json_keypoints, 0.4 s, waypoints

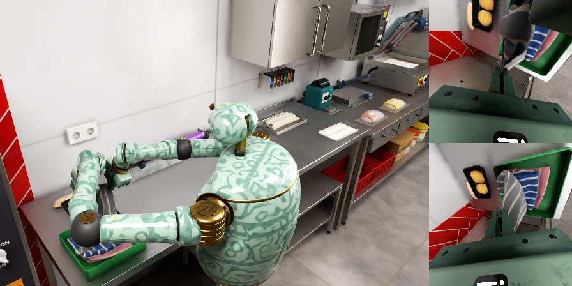R 521 55 283, 50 -5 -86, -80 36 -48, 8. L 572 160 292, 47 -10 -88, -80 36 -47, 4. Base. Camera -272 945 1105, 33 -81 -48, -92 -39 3
{"right": {"points": [460.9, 60.4, 386.7, 532.2, 49.4, 289.8, 509.6, 59.8, 276.1]}, "left": {"points": [515.8, 172.5, 397.1, 562.7, 164.4, 286.3, 581.9, 155.8, 297.6]}, "base": [0.0, 0.0, 0.000]}

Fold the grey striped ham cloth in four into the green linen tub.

{"right": {"points": [445.2, 69.3, 365.6, 507.2, 61.3, 262.5, 486.8, 70.6, 252.4]}, "left": {"points": [499.6, 180.6, 372.2, 537.1, 176.8, 257.5, 558.8, 167.1, 267.9]}, "base": [-0.1, 0.0, 0.001]}
